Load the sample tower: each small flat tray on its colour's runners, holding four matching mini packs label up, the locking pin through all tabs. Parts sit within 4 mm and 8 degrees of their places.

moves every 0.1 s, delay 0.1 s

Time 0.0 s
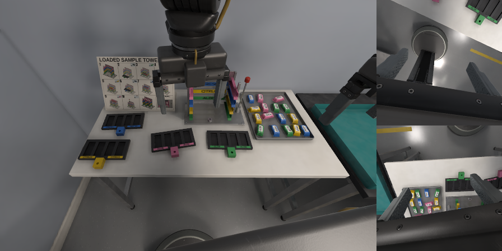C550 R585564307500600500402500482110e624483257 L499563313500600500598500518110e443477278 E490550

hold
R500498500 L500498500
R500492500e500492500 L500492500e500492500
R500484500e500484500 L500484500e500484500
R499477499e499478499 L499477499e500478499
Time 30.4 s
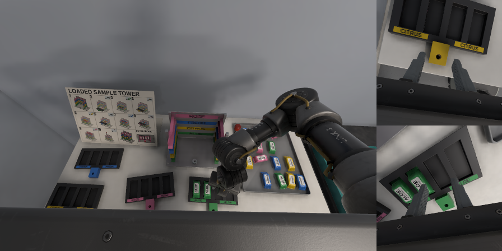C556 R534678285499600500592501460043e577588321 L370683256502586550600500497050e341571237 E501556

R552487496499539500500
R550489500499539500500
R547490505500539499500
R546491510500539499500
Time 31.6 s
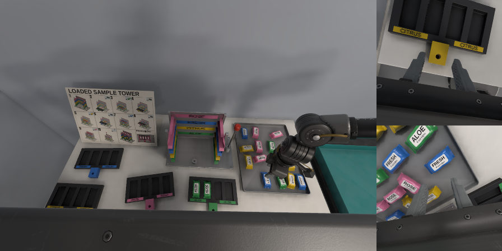C556 R586670305501600500450500413043e635568294 L370683256502586550600500497050e340571237 E501556

R528510539501538500500e502500497
R527511540501538500500e498504501
R525513541500539500500e494506506
R524515542500539500500e490509510
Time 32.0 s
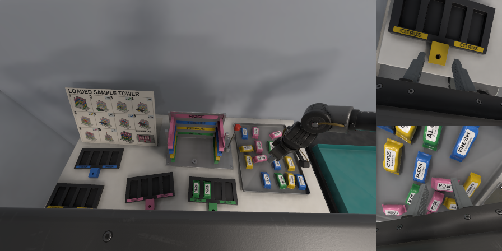C556 R597675321500600500412500452043e637567293 L370683256502586550600500497050e340571237 E501556

R523517543500538500500
R521516542501535500500
R516514532501528499500
R511510522501520499500
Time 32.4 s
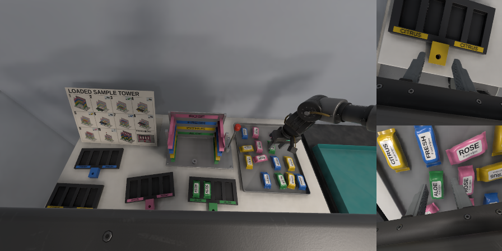C556 R606681338500600499400500503043e631572297 L370683256502587550600500497050e340571237 E501556

R505505511500510500500
R502501504500503500500
hold
hold
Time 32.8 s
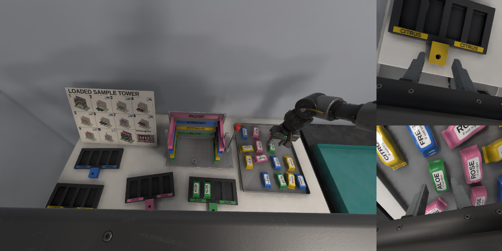C556 R608683343500600499401500516043e628575300 L370683256502587550600500497050e340571237 E501556

R500507500501500500500
R499514500
R499517500501500500500
R500515501
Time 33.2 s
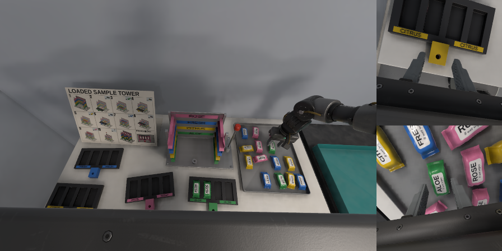C556 R608686343500600500401500516043e627577300 L370683256502586550600500497050e340571237 E501556

R500510500
R500504500500500500483
hold
hold
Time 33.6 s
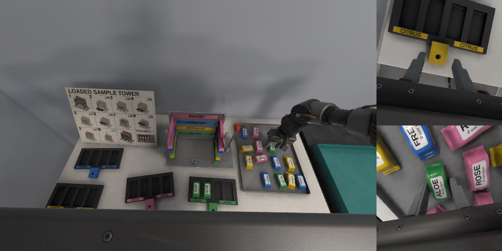C556 R608690343500600500401500516033e626580300 L370683256502587550600500497050e340571237 E501556

hold
R500498500
R500489500500500500494
R499480499500499500500e507485499
R496476496500495500500e509481498
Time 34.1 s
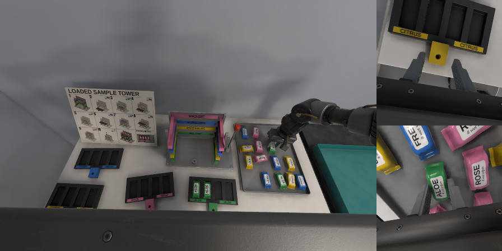C556 R608688343500600501401500516031e626579300 L370683256502587550600500497050e340571237 E501556

R491475492500489500500
R482476484500478500500
R474476478499468500500
R469478474499462500500
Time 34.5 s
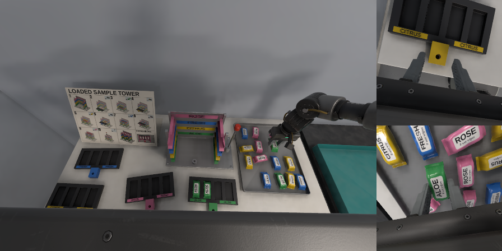C556 R604679340500600501400500500031e631571298 L370683256502587550600500497050e340571237 E501556

R469479474499462499500
R470482475500462500500e498487505
R470484476500461500500
R471488478499461500500
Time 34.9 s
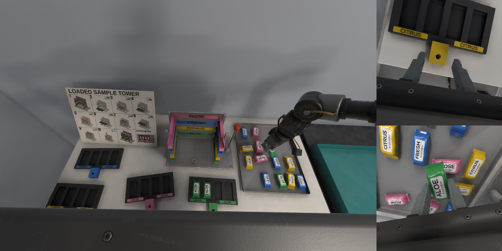C556 R592670329501600501415501448031e632566299 L370683256502586550600500497050e340571237 E501556

R471490478499461500500
R473494479499461500500
R473497481500461500500e486498514
R474501482500461500500
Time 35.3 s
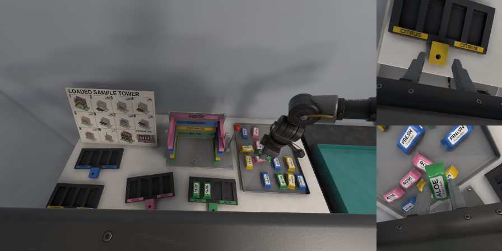C556 R580666320500600501455501410031e629564302 L370683256502587550600500497050e340571237 E501556

R474505483500462500500
R473509483499462500500
R472511483499461500500
R471512481500462500500
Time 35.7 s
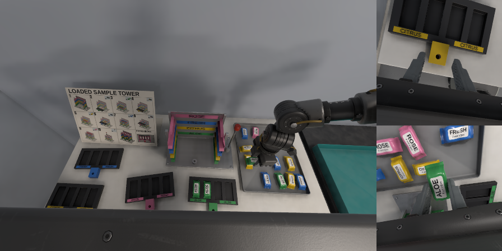C556 R569667313500600500510500400031e621566309 L370683256502587550600500497050e340571237 E501556

R469514479500462500500e468515518
R466515477500461500500
R464516476500461500500
R463518475500461500500
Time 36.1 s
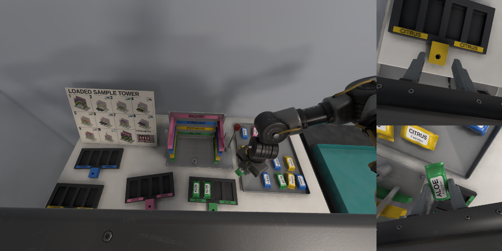C556 R557673304500600500561500420031e608572316 L370683256501587550600500497050e340571237 E501556

R462519474500461500500
R461520473500462500500e447525510
R462519474500465500500
R470515479500473500500
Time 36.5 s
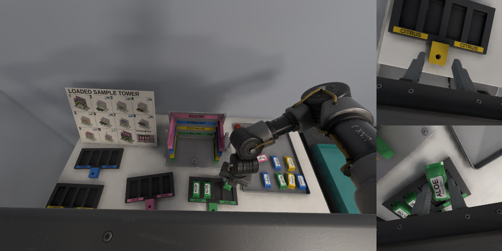C556 R541681293500600500594500465031e588583320 L370683256501587550600500497050e340571237 E501556

R479511485501482500500
R491506492500490500500
R498502497
hold
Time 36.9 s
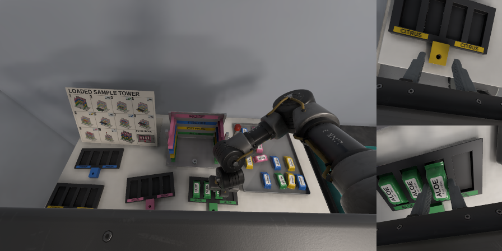C556 R532686287501600501600499494031e576589321 L370683256502587550600500497050e341571237 E501556

hold
hold
R499503501
R500508502
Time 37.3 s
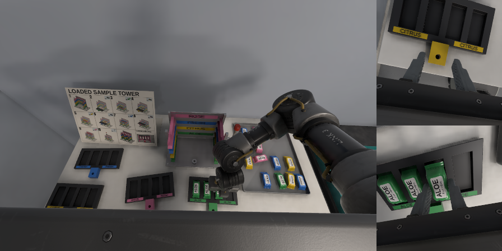C556 R532686286500600500600500494031e575589321 L370683256502587550600500497050e340571237 E501556

R501510501
R501509500
hold
R500501500500500500514
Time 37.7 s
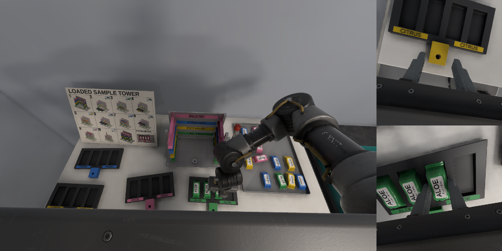C556 R532690287500600500600500494031e576592319 L370683256502587550600500497050e340571237 E501556

R500500500500500500509
hold
hold
hold
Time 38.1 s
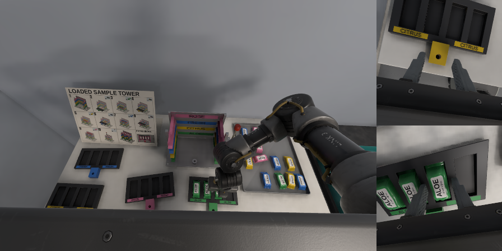C556 R532690287500600500600500494045e577592319 L370683256502586550600500497050e340571237 E501556

hold
R500499500
R500493500
R500486500
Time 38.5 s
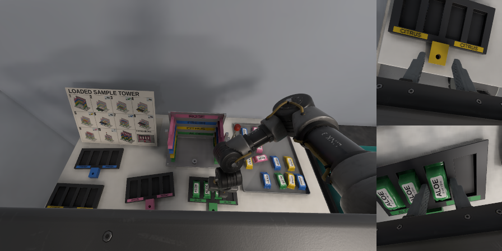C556 R532690287500600500600500494040e576592319 L370683256502586550600500497050e340571237 E501556

R500486500
R501489500
R506490501500506500500
R512487502500513500500
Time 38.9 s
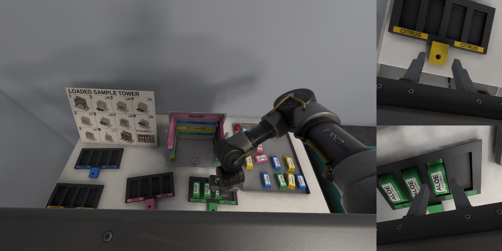C556 R532684287500600500600500494040e576589321 L370683256502586550600500497050e340571237 E501556

R523486504500524500500
R532486506500532500500e536485497
R537487507500538500500e544483494
R537489507500539500500e546485490
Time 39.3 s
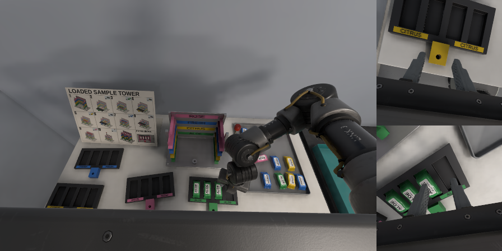C556 R542678289500600500591500458040e586584321 L370683256502586550600500497050e340571237 E501556

R537490507500538500500e547486486
R536491507500538500500e546486483
R536493507500539500500e546486480
R536495507500539500500e544486478
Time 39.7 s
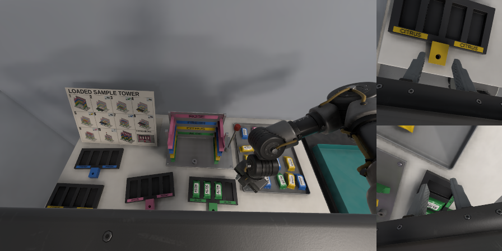C556 R557675292500600500554500416040e605578316 L370683256502586550600500497050e340571237 E501556

R536496507500538500500
R535498508500538500500
R534500507500538500500
R534502507500538500500
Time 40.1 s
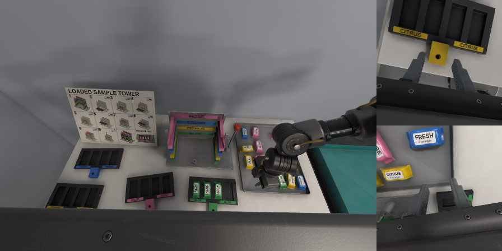C556 R572673295500600500501500400040e622573306 L370683256502586550600500497050e340571237 E501556

R533504507500538500500
R532506508500539500500e524495474
R531508507500538500500e520495477
R530509507500538500500e518496478
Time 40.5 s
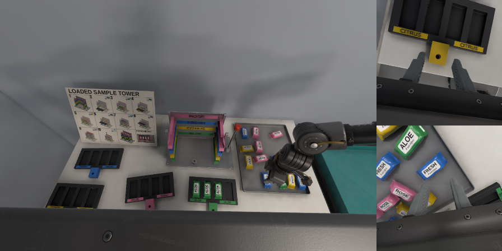C556 R585675299500600500448500415040e635570294 L370683256502586550600500497050e340571237 E501556

R530509506500538500500e516499478
R530510507500539500500e514499480
R529511507501538500500
R528512507501537500500
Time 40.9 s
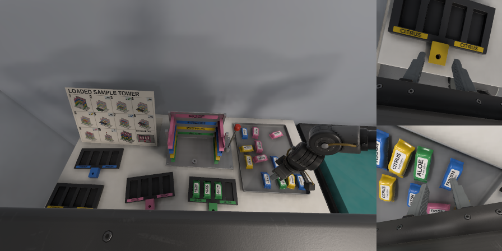C556 R598679301500600500411500455040e641569285 L370683256502586550600500497050e340571237 E501556

R523510505500531500500
R516507504500523500500
R509504502500512500500
R503502500500504500500
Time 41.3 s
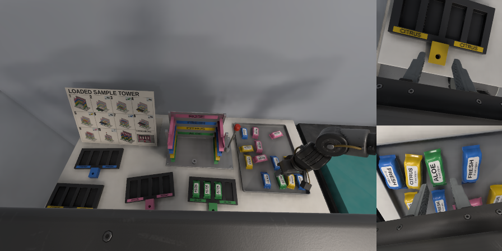C556 R606683304500600500400500493040e644571280 L370683256502586550600500497050e340571237 E501556

hold
hold
hold
R498506501
R497513501
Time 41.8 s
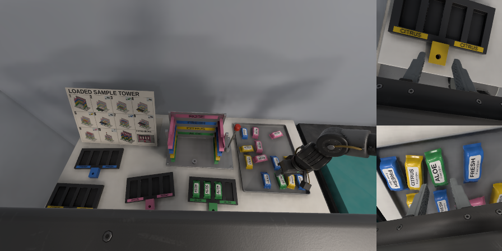C556 R606683304500600500400500495040e645571279 L370683256502586550600500497050e340571237 E501556

R498516501
R500515500
R500509500
R500503500500500500486
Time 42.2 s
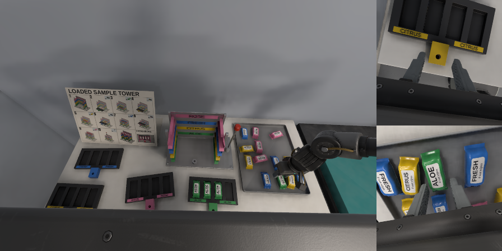C556 R606689304500600500400500495040e643575281 L370683256502587550600500497050e340571237 E501556

hold
hold
hold
hold
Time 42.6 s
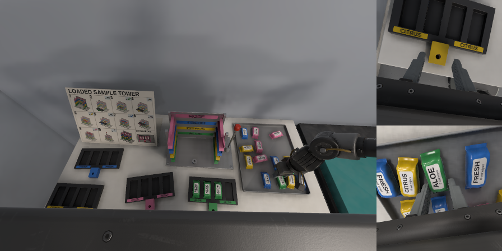C556 R606690304500600500400500495032e642575281 L370683256502586550600500497050e340571237 E501556

hold
R500499500500500500494
R500490500e502493500
R500481499500499500500e505487498
R498476498500496500500e506484497
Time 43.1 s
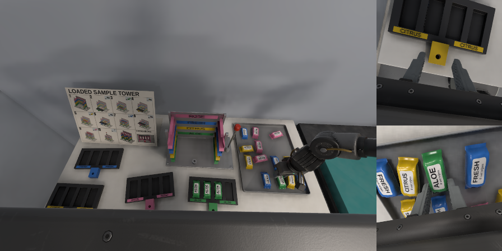C556 R605689304500600500400500495031e642574281 L370683256502587550600500497050e340571237 E501556

R495477495500491500500
R489480491500480500500
R482483488500469500500
R477487487500463500500
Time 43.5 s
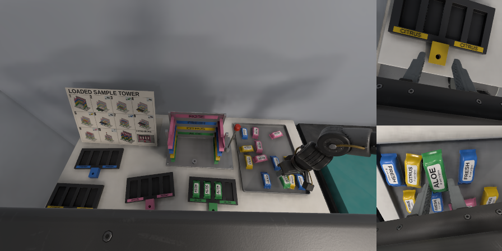C556 R604679302500600500402500480031e645569280 L370683256502586550600500497050e340571237 E501556

R475490487500461499500
R473494488500460499500e489501519
R472496489499460500500
R472498490499461500500
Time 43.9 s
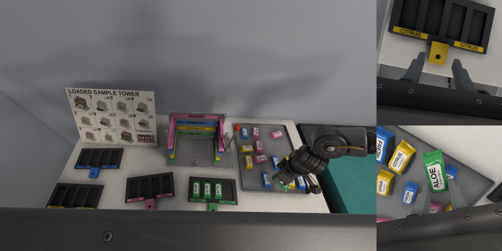C556 R593675297500600501427501432031e642569284 L370683256502586550600500497050e340571237 E501556

R472499490499461500500
R471500490500461500500
R471501490500461500500e475510526
R470502491500461500500e472510528
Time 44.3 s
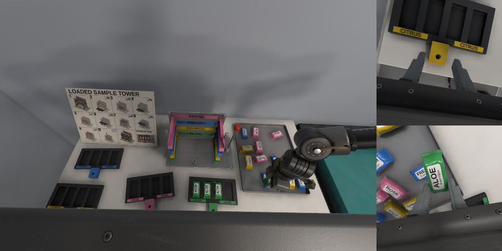C556 R582675292500600500475500403031e634572294 L370683256502587550600500497050e340571237 E501556

R470503492500461500500e470511527
R470503491500461500500e468513525
R470503491500460500500e465514524
R470504491500460500500e463514523
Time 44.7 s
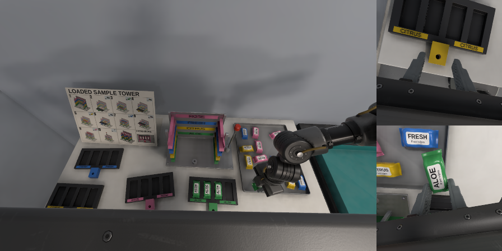C556 R570676289500600500531500405031e622576304 L370683256502587550600500497050e340571237 E501556

R470505491500461500500e461514521
R471507491500462500500e461515518
R471509492500461500500e460516515
R471512492500460500500e460517512
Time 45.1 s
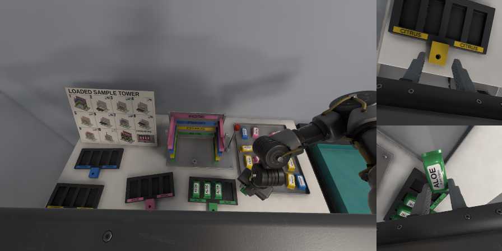C556 R557678285500600500577500437031e607582313 L370683256502587550600500497050e340571237 E501556

R472514493500463500500
R476515495500469500500
R483513496500478500500
R491508498500488501500
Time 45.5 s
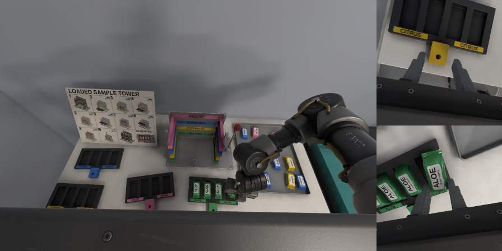C556 R546683282500600500599500484031e592589317 L370683256502587550600500497050e340571237 E501556

hold
hold
hold
hold
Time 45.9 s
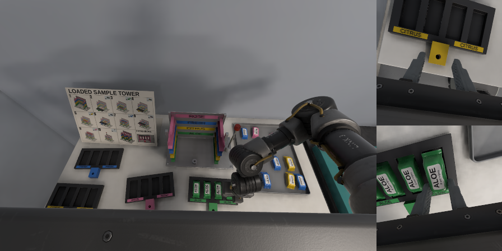C556 R544685281500600500600500495031e590591316 L370683256502587550600500497050e340571237 E501556

R501504500500498499500
R502509500500497499500e505510493
R501511500500498500500e509514489
R501510500e509512490
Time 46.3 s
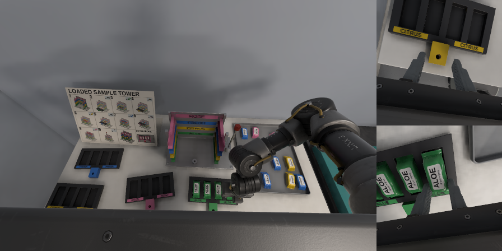C556 R544687281501600500600499497031e591593315 L370683256502587550600500497050e341571237 E501556

R501506500e505507494
R500502499500500500514
R500500500500500500509
hold
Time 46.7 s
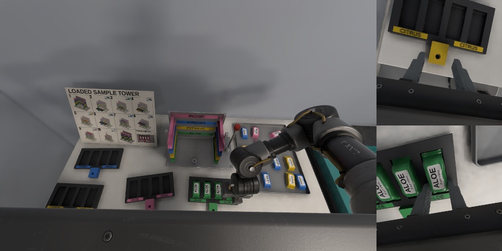C556 R544690281500600500600500497031e593596313 L370683256502587550600500497050e340571237 E501556

hold
R500499500
R500493500
R500487500
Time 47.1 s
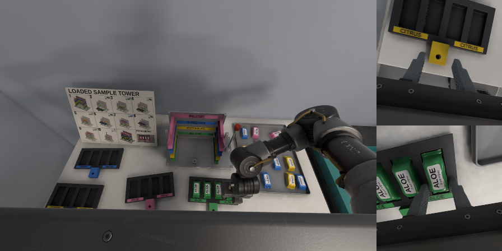C556 R544690281500600500600500497040e593596313 L370683256502586550600500497050e340571237 E501556

R500487500
R499490499
R493489497500499500500
R485487492500498500510
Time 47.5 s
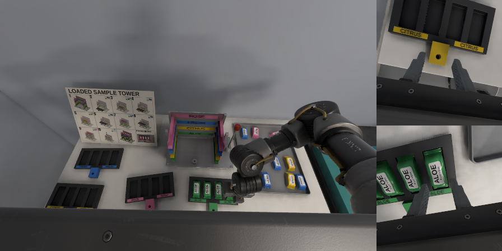C556 R544685281500600500600500497040e592593315 L370683256502586550600500497050e340571237 E501556

R470490483500502499500e444502513
R458495476500506499500e420501513
R459502475500504499500e425505505
R469507480500500500500e449509497
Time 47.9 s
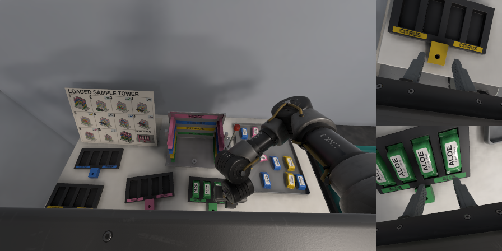C556 R533681275500600500600500495050e571594319 L370683256501587550600500497050e340571237 E501556

R484506488e475508495
Re493503498
hold
R501500500
